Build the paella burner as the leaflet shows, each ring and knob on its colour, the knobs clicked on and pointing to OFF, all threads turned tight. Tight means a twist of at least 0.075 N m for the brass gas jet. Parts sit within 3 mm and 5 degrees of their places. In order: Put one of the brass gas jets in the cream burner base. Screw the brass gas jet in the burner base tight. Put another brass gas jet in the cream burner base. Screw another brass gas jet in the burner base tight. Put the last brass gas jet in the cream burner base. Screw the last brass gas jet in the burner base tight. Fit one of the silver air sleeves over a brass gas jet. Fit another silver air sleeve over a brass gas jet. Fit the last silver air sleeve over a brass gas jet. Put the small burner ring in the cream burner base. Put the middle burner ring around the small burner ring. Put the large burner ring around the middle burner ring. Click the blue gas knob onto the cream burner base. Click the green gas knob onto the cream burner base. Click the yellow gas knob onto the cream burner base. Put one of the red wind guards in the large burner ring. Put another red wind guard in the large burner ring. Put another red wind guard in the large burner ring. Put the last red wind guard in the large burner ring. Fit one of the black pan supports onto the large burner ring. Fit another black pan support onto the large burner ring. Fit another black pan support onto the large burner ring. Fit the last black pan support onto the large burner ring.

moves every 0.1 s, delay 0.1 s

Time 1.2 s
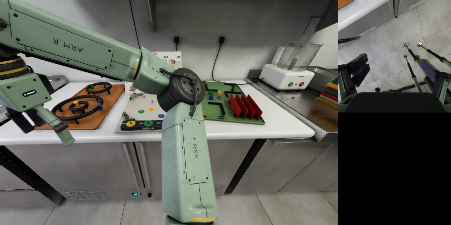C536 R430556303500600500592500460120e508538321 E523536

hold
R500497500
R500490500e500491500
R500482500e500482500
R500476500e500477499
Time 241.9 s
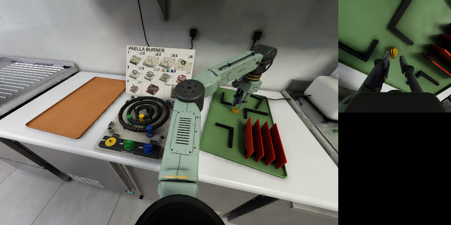C544 R595606377499600499520499402026e518563333 E511543

hold
hold
hold
hold
hold
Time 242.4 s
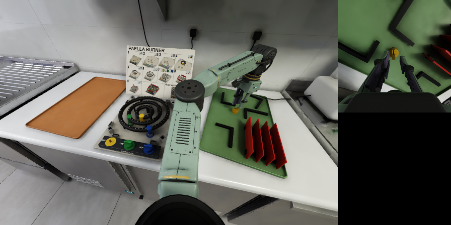C544 R595606378500600499520499402026e518564333 E511543

R500505502
R501511503500499501500
R501515502
R501516501
R500513501e498504501
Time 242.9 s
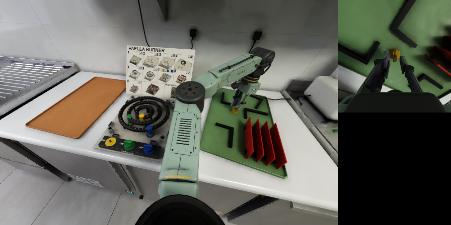C544 R595609378500600499521500402026e519565333 E511543

R500508501
hold
hold
R500500500501500500474
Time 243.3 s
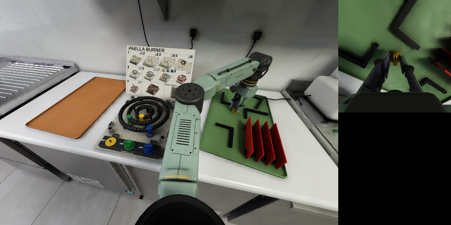C544 R595613379500600499521500402026e519567333 E511543

hold
hold
hold
hold
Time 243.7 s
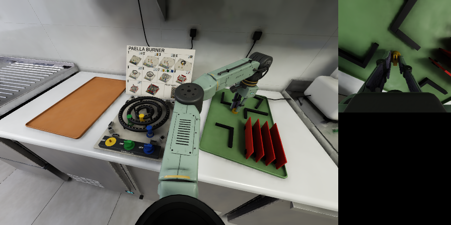C544 R595613379499600500521500402015e518567334 E511543

hold
hold
hold
hold
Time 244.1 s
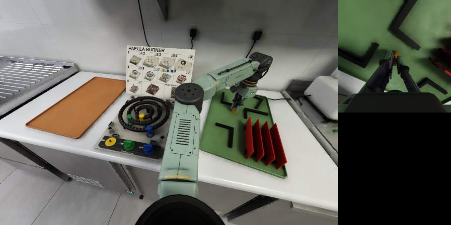C544 R595613379500600500521500402009e518567333 E511543

hold
R498494499500499500500
R493487497500496500500
R482476493500491500500
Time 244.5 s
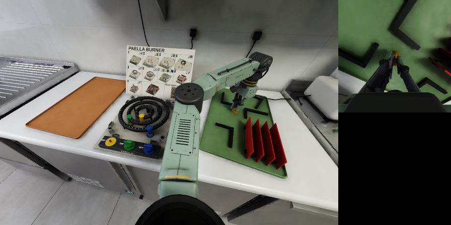C544 R595613379499600500521500402009e518566333 E511543

R469468489499485500500e469484500
R455466485499478500500e454481498
R445469481499472500500e442482494
R439479478499469500500e436489491
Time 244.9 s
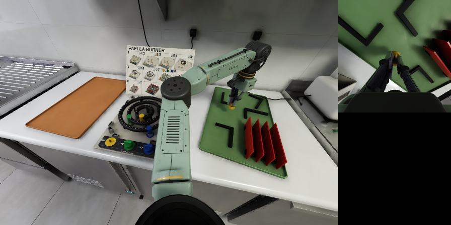C544 R582600374500600501542501409009e505560333 E511543

R436489477498469500500e435494487
R438497478498469500500e438495482
R437499478499468501500
R436500478499468501500
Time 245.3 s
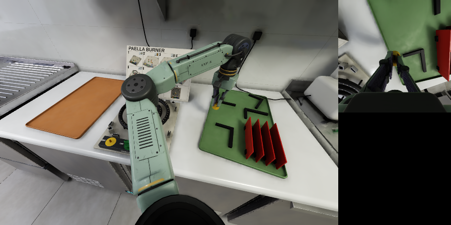C544 R556595365501600501577500436009e477556328 E511543

R437500478498469500500
R438500478498469500500e447498464
R438500478499468500500e449495458
R437500478499468501500e452497455
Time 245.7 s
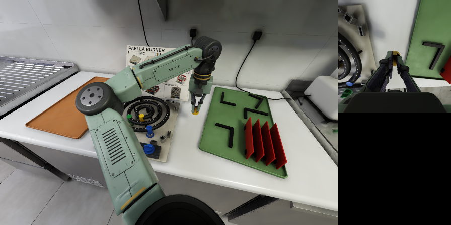C544 R529594356501600500598500478009e452556315 E511543

R437500478499468501500e456500452
R437501477499468500500e460494445
R438500477499469500500e467483438
R436500477499468500500e471486436
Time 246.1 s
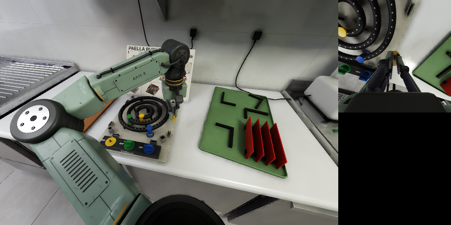C544 R503594347500600501597499524009e432555294 E511543

R438500478499469500500e477496441
R438501479499469500500e481501444
R438502479499469501500e486501446
R437504478500468501500e489503446
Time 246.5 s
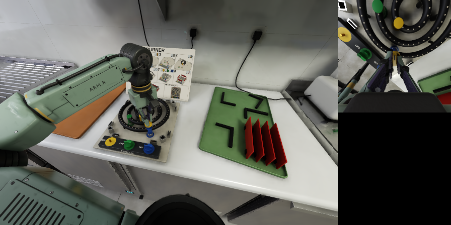C544 R476595338501600500576499566009e421552268 E511543

R440507479500469501500e493505451
R444507480499472500500e497503457
R452505483499477500500e499503466
R466502488500483501500
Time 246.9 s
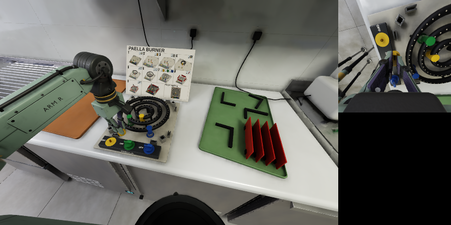C544 R450597329501600500539500592009e418554246 E511543

R480500494500490501500
R491500497500495501500
hold
R500500500
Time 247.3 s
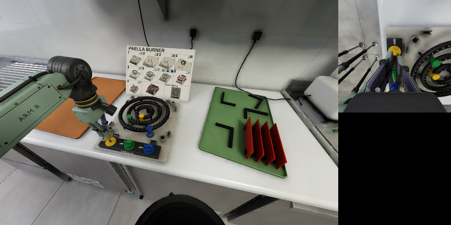C544 R440598325501600500522500598009e418555239 E511543

hold
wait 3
R500503500
R500507500
R501510500
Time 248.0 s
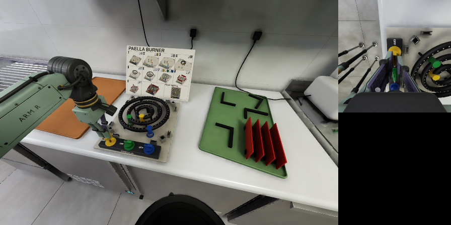C544 R440598325500600500522500598009e418555239 E511543

R501512500
R501512500
R500510500
R500507500
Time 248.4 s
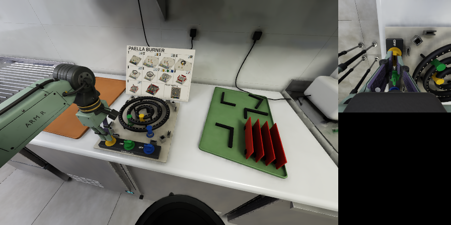C544 R440603325500600500522500598009e417557239 E511543

R500504500
R500502500
hold
hold
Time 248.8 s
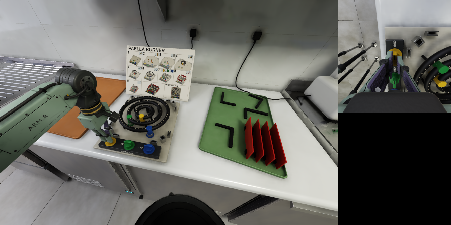C544 R440605325500600500522500598009e417558239 E511543

R500502500
R500505500
R500507500
R500508500
R500505500
R500501500e501497500
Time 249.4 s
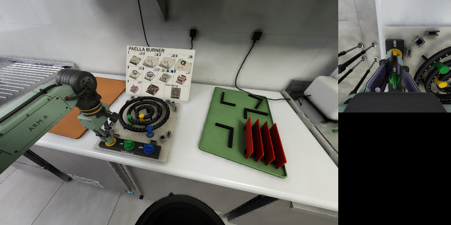C544 R440605326500600500522500598009e416559239 E511543

R500499500
R500497500
R500496500
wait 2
R500497500
R500499500500500500513
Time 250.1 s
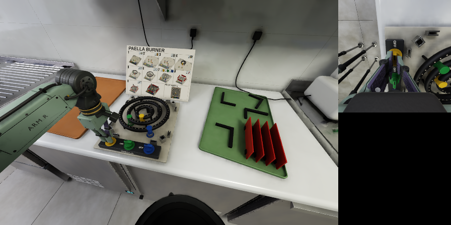C544 R440605325500600500522500598009e417558239 E511543

hold
hold
hold
hold
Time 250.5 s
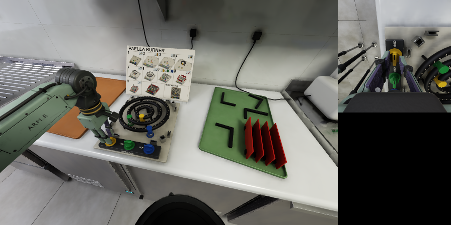C544 R440605325500600500522500598022e417558239 E511543

hold
R500496500
R500491500
R501486500500501500500
R504485500500502501500
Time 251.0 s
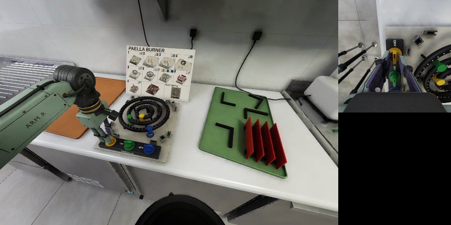C544 R440603325500600500522500598022e417557239 E511543

R514489500500505501500
R527494500500509500500e502493508
R541497501500514500500e501494514
R554499501500519500500e501495522
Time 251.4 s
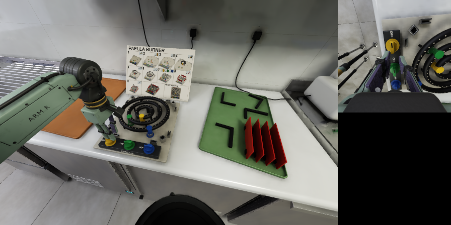C544 R448598325500600500532500595022e418554241 E511543

R561500500500521499500e502496529
R564500500500521499500e504495536
R565500501500522499500e506493541
R565500501500523499500e511491547
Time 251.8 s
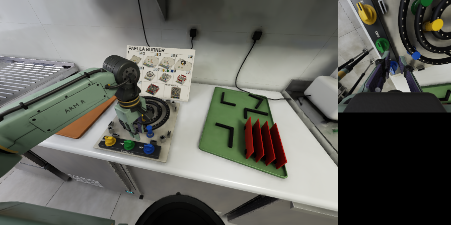C544 R475598325499600500559500581022e419552253 E511543

R565501500499523500500e514491551
R565500500500522499500e519491553
R567500501500523499500e525490556
R565500501500522499500e530494557
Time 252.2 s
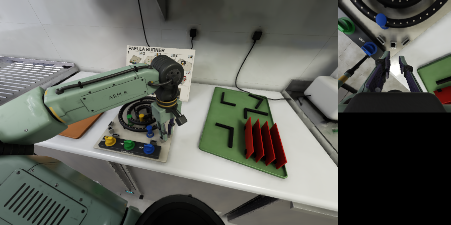C544 R503598325499600500583501556022e425547275 E511543

R564500501500522499500e534509564
R566500501500523499500
R566501501500522499500
R566500500500522499500
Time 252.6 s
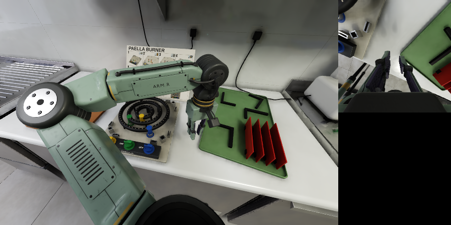C544 R531598325499600500597501525022e441547301 E511543

R566500500500523499500e557496542
R566500501500523499500e559496536
R565500501501522499500e561498530
R563500501501522499500e560501525
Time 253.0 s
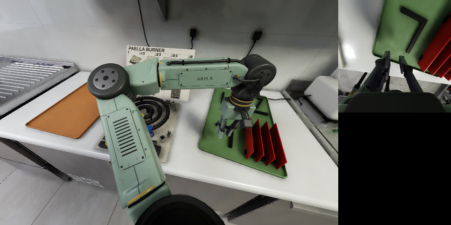C544 R559598325499600499600501492022e466545319 E511543

R558500501500520499500e556503519
R551500501500517499500e548504513
R536500502501512499500
R521500502501508499500
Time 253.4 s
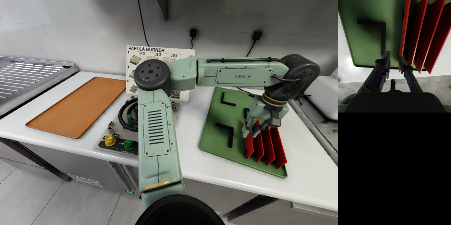C544 R582598324499600500594501465022e491546328 E511543

R510500501
R503500501
hold
hold
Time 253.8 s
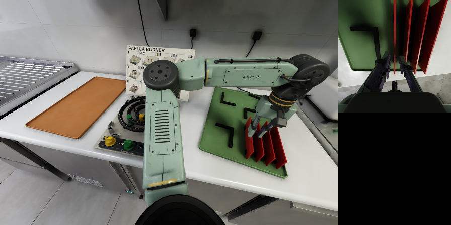C544 R586598324500600500592500460022e497547329 E511543

hold
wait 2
R500505500
R500510500
R500515500
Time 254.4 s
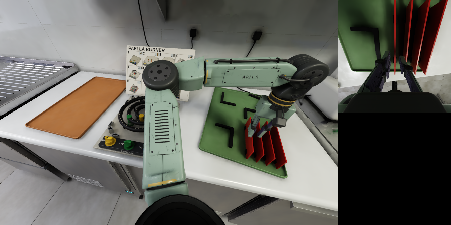C544 R586599325500600500592500460022e497547329 E511543

R500516500
R500513501500500499500
R500507500
R500503500
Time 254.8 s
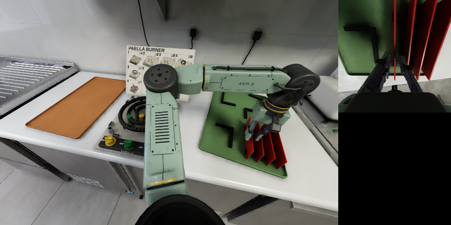C544 R586605325500600500592500460022e496550330 E511543

hold
hold
R500500500500500500478
hold
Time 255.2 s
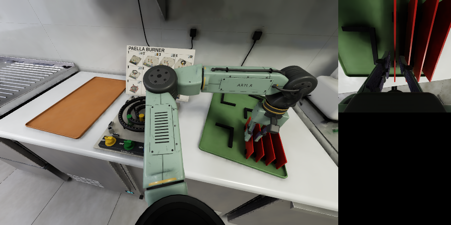C544 R586606325501600500592499460022e496551330 E511543

hold
hold
hold
hold
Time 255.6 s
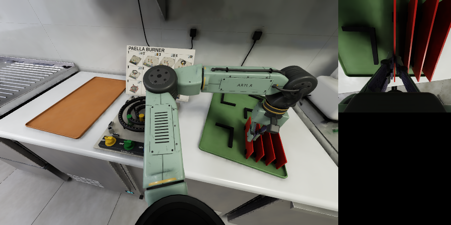C544 R586606325501600500592499460004e496551330 E511543

hold
hold
hold
hold
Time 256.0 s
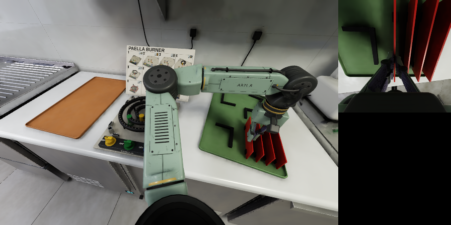C544 R586606325501600500592500460003e496551330 E511543

R500494500e500494498
R499487500
R496476502500501500500
R492467506500503500500
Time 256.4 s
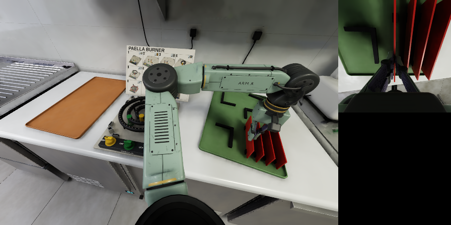C544 R586603325501600500592500460003e496549330 E511543

R482466513499507500500
R471471520499510499500e475495494
R460481528499513499500e465503494
R454490532500516499500e462511495
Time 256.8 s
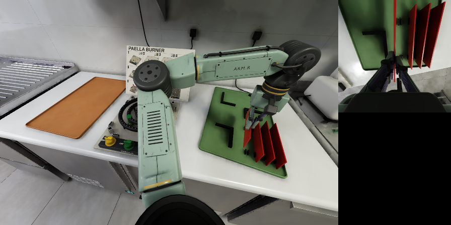C544 R579590330502600499588498452003e489546328 E511543

R452497534499517499500e462517495
R450499535499517499500e464517493
R449500535499517499500e465505487
R451500534499517500500e469499485
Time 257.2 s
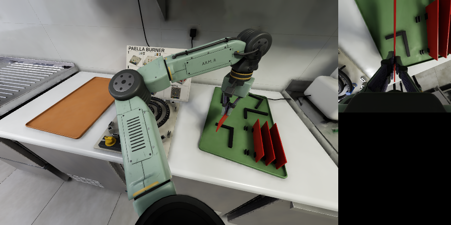C544 R558587345504600497573495432003e472553325 E511543

R450500535500517500500e473499486
R450500535499518499500e477497486
R451500535499517499500e482500489
R451499534499517500500e486498490
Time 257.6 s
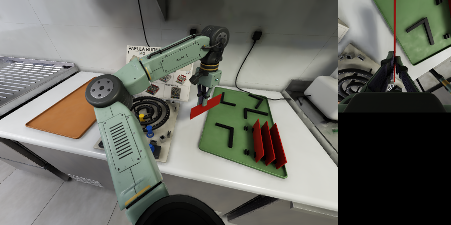C544 R537587360504600494553493416003e460552319 E511543

R450500534499518500500e490495491
R450499535500518500500e494498495
R450500536500517500500e498504500
R451501535499517500500e503498501
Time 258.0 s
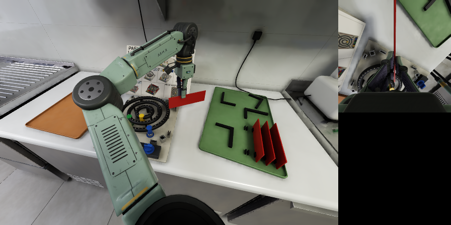C544 R516587375503600491530490405003e456552316 E511543

R451500534499517500500e507493502
R450498535499518501500e513496506
R451499535499518501500e519501511
R453501534499517501500e526503515
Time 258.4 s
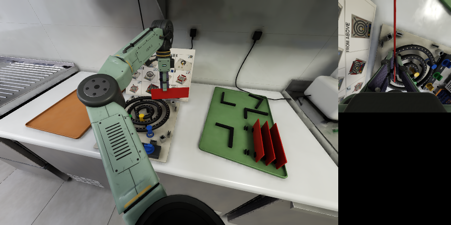C544 R494587390501599487504487401003e459551318 E511543

R457504531500515501500e529504517
R466508525500512501500e531506516
R477514518500509501500e523508511
R488518511501505501500
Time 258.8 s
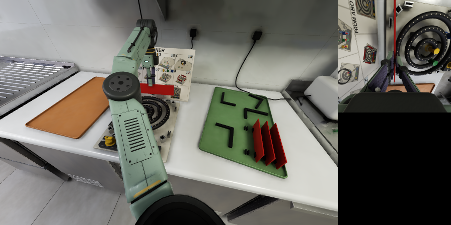C544 R476589403499599485483485403003e471553325 E511543

R495517505501503501500
R499513501
R501507500500500500500
hold
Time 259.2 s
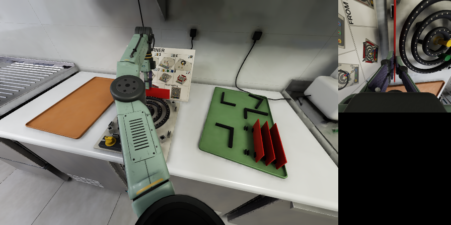C544 R472596406497599486478486404003e472557326 E511543

hold
hold
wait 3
R500503501
R499507501
